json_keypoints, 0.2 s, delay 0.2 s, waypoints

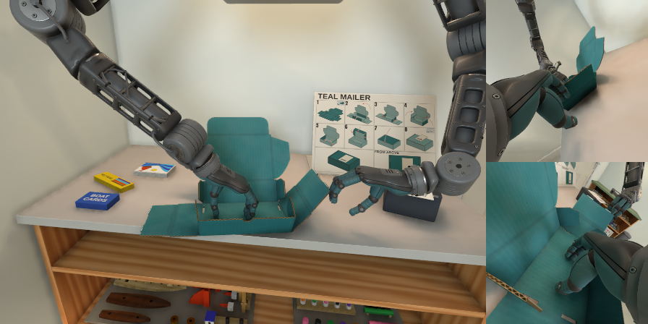R 139 -91 19, -7 -3 -100, -26 97 -2, 61, tips 15 9 124, 21 85 125, 4 84 125, -13 86 122. L 138 177 68, -5 -57 -82, 8 82 -57, 46, tips 15 -16 125, 21 -76 125, 4 -77 125, -12 -77 122. Base. Camera 738 14 387, -92 -12 -36, -14 99 2
{"right": {"points": [147.7, -87.2, 138.4, 149.7, -130.5, 19.4, 128.8, -52.2, 18.2], "thumb": [15.1, 8.7, 124.5], "index": [21.0, 85.2, 125.4], "middle": [3.8, 84.5, 125.1], "ring": [-12.7, 85.7, 121.7]}, "left": {"points": [143.5, 245.4, 166.4, 140.4, 204.3, 49.1, 135.4, 150.6, 86.3], "thumb": [14.8, -16.3, 124.8], "index": [21.0, -76.5, 125.5], "middle": [4.0, -77.2, 125.1], "ring": [-12.1, -77.4, 121.6]}, "base": [0.0, 0.0, 0.000]}

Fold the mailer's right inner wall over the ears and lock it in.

{"right": {"points": [146.7, -89.3, 140.6, 152.0, -155.1, 24.9, 122.1, -43.2, 18.0], "thumb": [15.1, -10.7, 123.5], "index": [21.0, 105.4, 124.4], "middle": [3.2, 111.6, 125.8], "ring": [-12.7, 103.0, 121.7]}, "left": {"points": [143.0, 245.6, 166.9, 140.0, 205.4, 49.2, 134.9, 151.5, 86.0], "thumb": [14.9, -16.3, 124.8], "middle": [4.0, -77.6, 125.3], "ring": [-12.2, -77.7, 121.6]}, "base": [0.0, 0.3, 0.000]}
